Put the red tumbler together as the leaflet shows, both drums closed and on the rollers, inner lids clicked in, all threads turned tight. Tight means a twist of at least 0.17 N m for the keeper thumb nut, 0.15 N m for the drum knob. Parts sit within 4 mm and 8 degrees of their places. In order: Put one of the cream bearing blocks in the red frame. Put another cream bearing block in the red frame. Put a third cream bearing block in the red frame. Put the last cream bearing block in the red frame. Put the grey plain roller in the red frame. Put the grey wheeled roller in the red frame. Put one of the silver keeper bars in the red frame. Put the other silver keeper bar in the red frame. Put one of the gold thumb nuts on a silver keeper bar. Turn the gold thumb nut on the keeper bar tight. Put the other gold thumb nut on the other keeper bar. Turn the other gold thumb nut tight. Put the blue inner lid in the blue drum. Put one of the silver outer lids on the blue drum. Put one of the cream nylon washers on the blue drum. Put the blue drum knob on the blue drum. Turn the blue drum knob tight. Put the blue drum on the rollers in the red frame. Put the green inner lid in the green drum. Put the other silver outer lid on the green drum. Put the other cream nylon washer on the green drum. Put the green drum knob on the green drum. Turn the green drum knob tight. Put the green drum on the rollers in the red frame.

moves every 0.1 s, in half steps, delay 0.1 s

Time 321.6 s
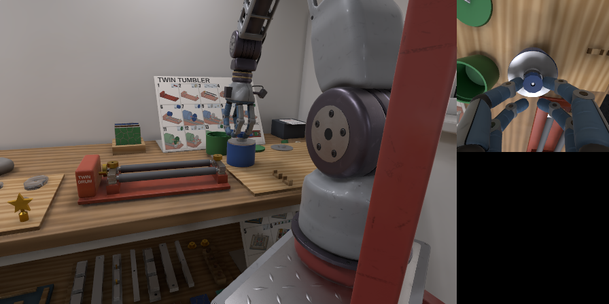C516 R510548455494600496548500413027t519479647i518522647m482514645r482485645e536426387

R506500491500430500500t500498500i500502500m500503500r500497500
R508500491500410500500t500494500i500506500m500508500r500493500
R513500493500396500500t500493500m500509501r500491501
R517500494500392500500t500496500i500503500m500508501r500492501
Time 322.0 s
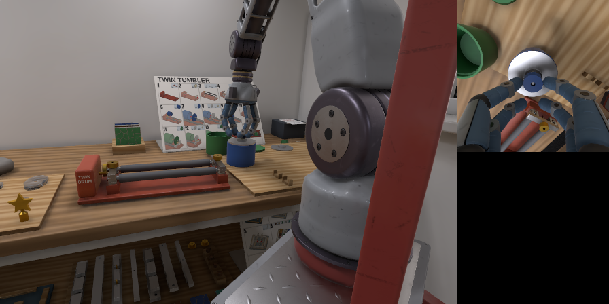C516 R511547454497600494585500447032t519476647i518524647m482518645r482482646e536426387

R517500497499390501500m500505501
R516500501499388501500
R514500505500388500500i500499499m500502500
R514498508500390500500r500499500
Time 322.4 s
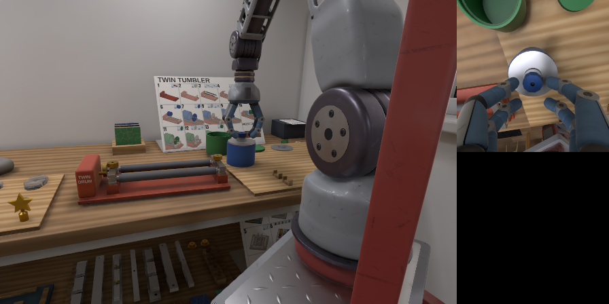C516 R515547453502600493597500526040t519472647i518528647m482525646r482474646e536426387

R513498510500390500500m500501500
R510500513499390501500
R506500514499388501500
R503500517500388500500
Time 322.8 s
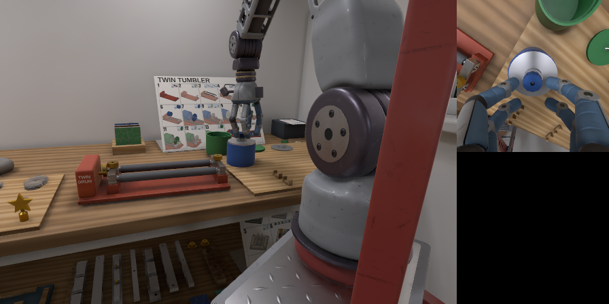C516 R518547455506600497546500589038t519472647i518526646m482527646r482473646e536426387

R502498516501390501500
R497500514500390500500
R495500514500390500500
R489500514499388501500
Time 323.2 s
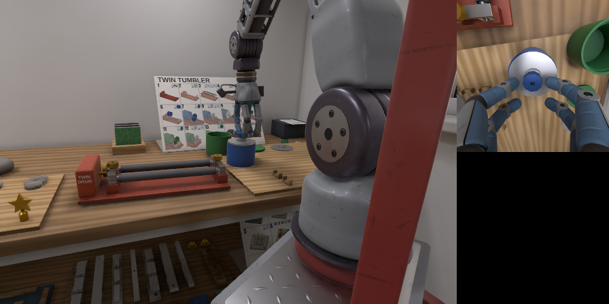C516 R518547459507600503465500594038t519472647i518526646m482527646r482473646e537426386

R489500511499388501500
R487500507500390500500
R486500506500390500500
R484500502500388500500
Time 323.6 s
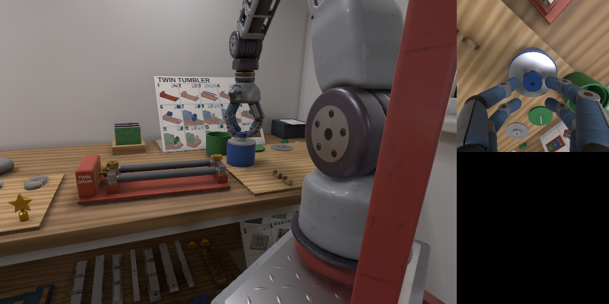C516 R516547461503600506407500537038t519472647i518526646m482527646r482473646e537426387

R484500499500388500500
R484498496500390503500
R484500493499390501500
R489500492500406500500
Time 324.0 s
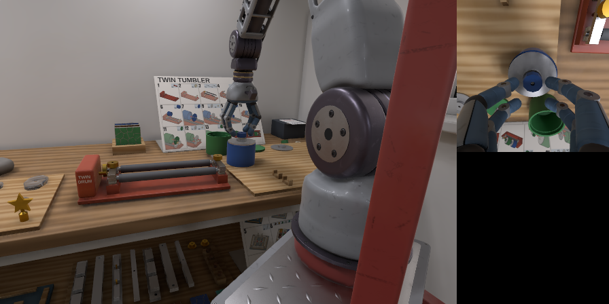C516 R512547461497600506410500457038t519472647i518526646m482527646r482473646e537426387

R493500493500426500500
R497500494500456500500
R500500497500484500500
hold
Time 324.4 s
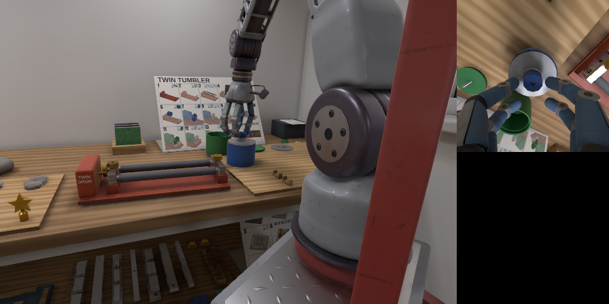C516 R510547460494600504446500416038t519472647i518526646m482527646r482473646e536426387

hold
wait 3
R500502500
hold
hold
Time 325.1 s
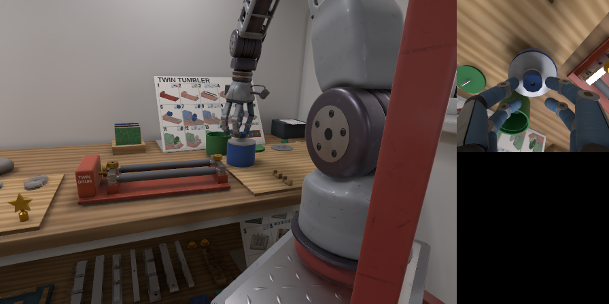C516 R510547459494600504447500415038t519472647i518526646m482527646r482473646e536426386

hold
R499500501t500504499i500498500m500498500r500503500
Rt500507499i500494500m500494500r500506500
R499500501500502500500t500510500i500491500m500491500r500509500
R500500500500504500500t500504500i500496500m500496500r500505500
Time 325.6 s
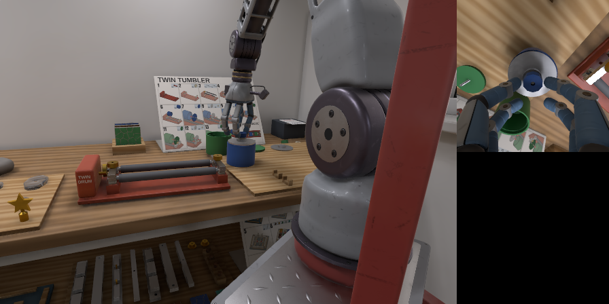C516 R510547460494600504447500415030t519477646i518523646m482523646r482477647e536426387

R500502500500510500500i500501500m500495500r500505500
R501504501500520500500t500508497i500489497m500491497r500510497
R504506504500542500500t500524490i500467485m500469485r500531485
R507508507500566500500t500536480i500451468m500456469r500544469
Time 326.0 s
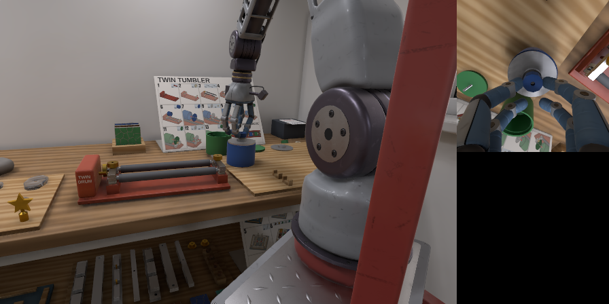C516 R510548460495600504437500422025t519480646i518521646m482514645r482486645e536426387

R511506508500586500500t500538476i500449462m500461469r500538469
R513504507500598500500t500536479i500452467m500468477r500532476
R514504505501602499500t500533482i500454471m500471481r500529480
R516504501501604499500t500532483i500455472m500472482r500528481
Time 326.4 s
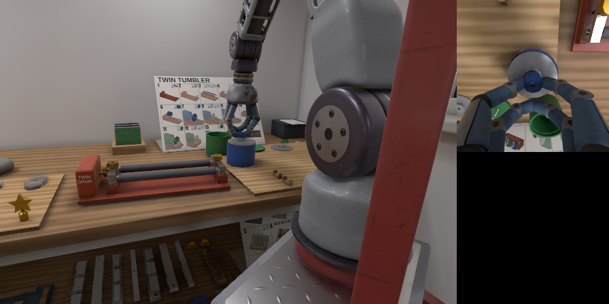C516 R513548462498600506403500477021t519482645i518519646m482505640r482496640e536426387

R516504498500604500500t500531483i500456473r500527482
R514504497500602500500t500531484i500457474m500473482
R513504493501602499500t500530484i500458475m500474483r500526483
R511504491501604499500
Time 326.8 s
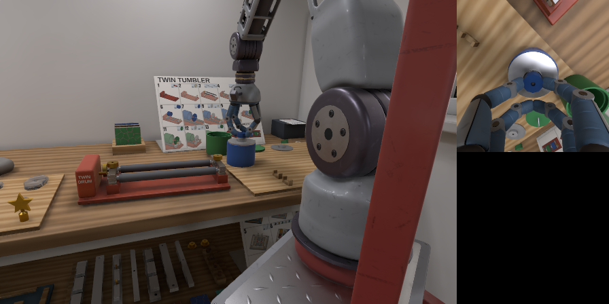C516 R516548461503600506414500551021t519482645i518519646m482505641r482495641e536426387

R511504489501604499500t499529485i500459476m500475484r500525484
R507504487500604500500i500459477m500475485
R505504486500604500500t500529486
R503504486500604497500m500476485
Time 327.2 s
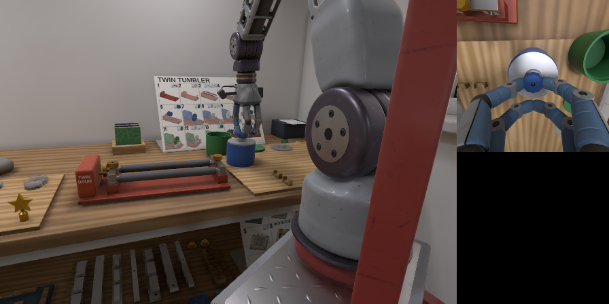C516 R518548458506600502474500596022t518482645i518519646m482505641r482495641e537426387

R500504486500602497500
R497506486500600500500t500528486i500460478r500524485
R496506487500584500500i500461479m500477486r500523486
R494506492499568499500
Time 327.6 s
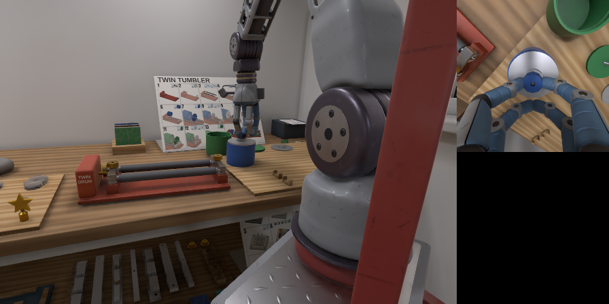C516 R518548455506600497546500589022t519482646i518519646m482505641r482495641e537426387

R494508492499566499500t500527487i500462480m500478487r500522487
R493510493499572499500
R493512493499574499500
R491512494499576499500m500479487
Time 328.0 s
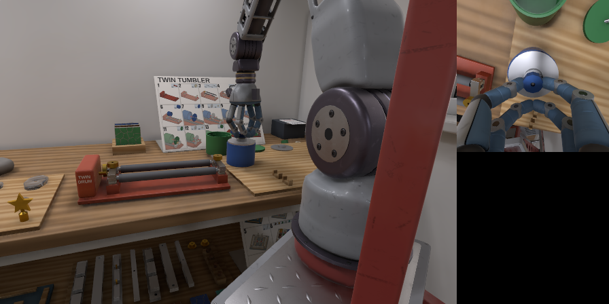C516 R516548453503600494583500555022t519482646i518519646m482505641r482495641e536426387

R490514496499576499500
R490514496499576499500
R490516499499576499500
R490516499499576499500
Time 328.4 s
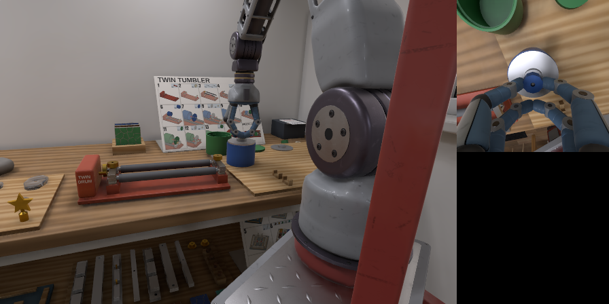C516 R514548453500600494600500503022t518482646i518519646m482505641r482495641e536426387

R490516502497576500500
R492518503497576500500
R490518504497576500500
R492518503497570500500
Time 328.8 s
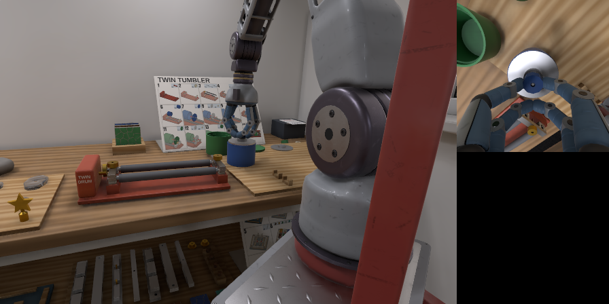C516 R512548454497600496586501450022t518482646i518520645m482505641r482495641e536426387

R496518501496546501500
hold
hold
Rt500528487m500478487r500523486
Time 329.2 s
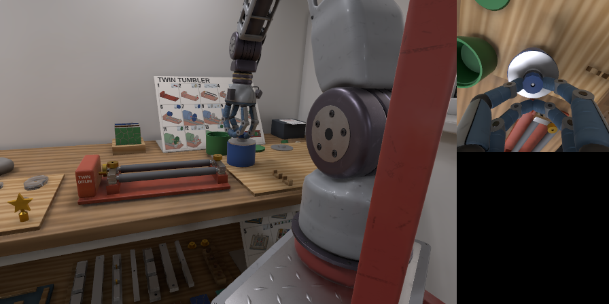C516 R511549454495600496570501429022t518482646i518520645m482505641r482495641e536426387

R499518499497506500500
R496518501497534500500
R494518503499558501500
R496518504497546503500
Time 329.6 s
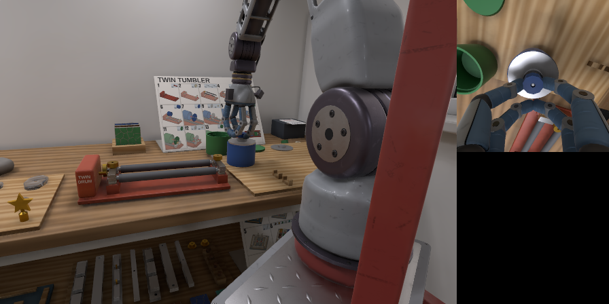C516 R510549455495600497558500418022t517482646i518520645m482505641r482495641e536426387

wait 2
Rt502527487m500479487r500522487
R500516497t501521491i500470487m500483491r500517491
R500512497t500507497i500489497m500494497r500506497
R500508497t499500500i500500501m500500501r500501500
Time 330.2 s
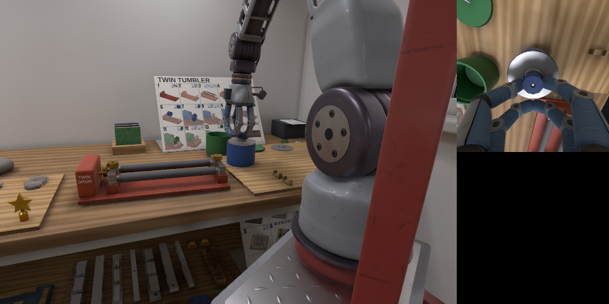C516 R510549455494600498546500411023t517481646i518520646m482505642r482495642e536426387

R500504497t500499500m500501500r500499500
R500502497i500501500
Rm500500499r500500499
R500500500t500499499i500502499m500502499r500498499
Rt500494500i500507500m500510502r500490502
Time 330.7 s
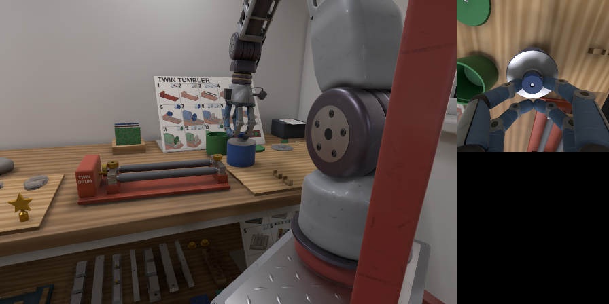C516 R510549455494600497546500411027t517479646i518522646m482507642r482493642e536426387

Rt501491500i500508500m500516503r500485503
Rt501494501i500505501m500515504r500485504
Rt501499501i500501501m500511503r500489503
R500500500500498500500i500498501
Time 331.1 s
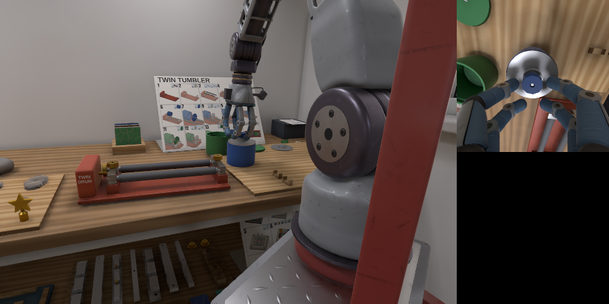C516 R510549455494600497546500411041t518471646i518529646m482520645r482480645e536426387

R501498499500484500500i500498500m500503501r500497501
R503498497500466500500m500502500r500498500
R506494494500444500500
R510492493500426500500m500501500
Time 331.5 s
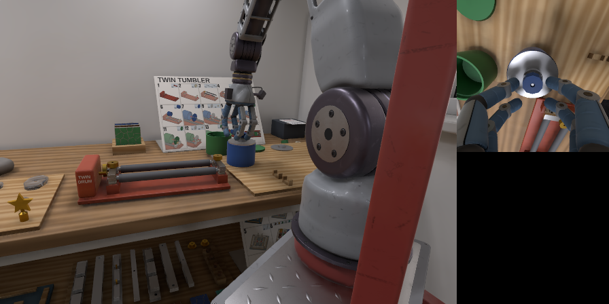C516 R510549455494600496557500418038t518473647i518527647m482526646r482474647e536426387

R510492493500424500500
R508496497500436500500
R504498499500462500500
R501500499
